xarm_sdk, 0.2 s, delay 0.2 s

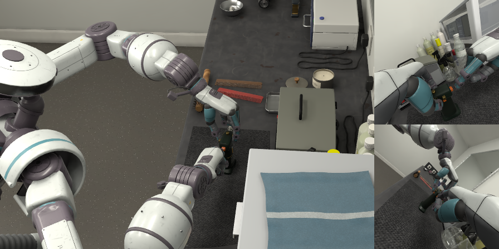R 547 -408 89, 44 3 -90, 74 56 38, 0, tips 45 95 117, 41 136 149, 8 50 80. L 654 -307 119, -2 -26 -96, -57 79 -21, 13, tips 22 -35 153, 23 -81 155, 9 -56 79. Camera -231 -1472 1403, 41 65 -64, 81 -59 -7
right.set_servo_cartesian([547.4, -408.3, 89.2, 157.0, 13.0, 121.7])
right.set_gripper_position(0)
right.move_thumb(44.7, 95.3, 117.2)
right.move_index(40.5, 135.6, 149.4)
right.move_middle(7.5, 50.0, 80.2)
left.set_servo_cartesian([653.7, -306.5, 119.5, -168.0, -9.6, -146.2])
left.set_gripper_position(92)
left.move_thumb(21.6, -35.0, 152.8)
left.move_index(23.0, -80.8, 154.7)
left.move_middle(8.7, -55.9, 78.5)

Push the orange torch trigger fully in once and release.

right.set_servo_cartesian([559.6, -400.3, 87.9, 157.0, 12.9, 121.6])
right.move_thumb(44.7, 95.9, 117.9)
right.move_index(40.6, 135.7, 149.4)
right.move_middle(7.5, 49.5, 80.1)
left.set_servo_cartesian([653.9, -306.8, 112.9, -168.2, -9.6, -146.3])
left.set_gripper_position(2)
left.move_thumb(23.2, -52.2, 147.8)
left.move_index(26.0, -60.4, 148.8)
left.move_middle(8.7, -55.9, 78.4)
